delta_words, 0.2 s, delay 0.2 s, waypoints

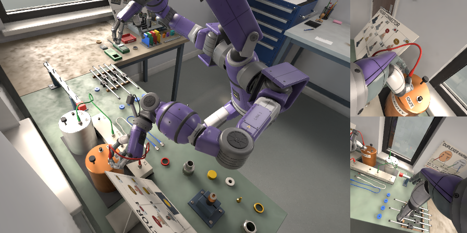R -147 406 817, 8 99 -11, -82 0 -58, 96, tips 15 -12 123, 21 106 124, 4 106 125, -13 107 122. L -144 558 317, -78 53 -32, -40 -3 92, 2, tips 17 -35 107, 20 -58 110, 6 -46 63, -10 -44 55. Base. Camera 720, 8 73 68, 99 -11 0

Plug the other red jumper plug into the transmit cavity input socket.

R near 1 tipaway 0t500500500 L left 2 down 4 tipaway 0 close 2t500495497i499506496m500500500r500501500 B500500500
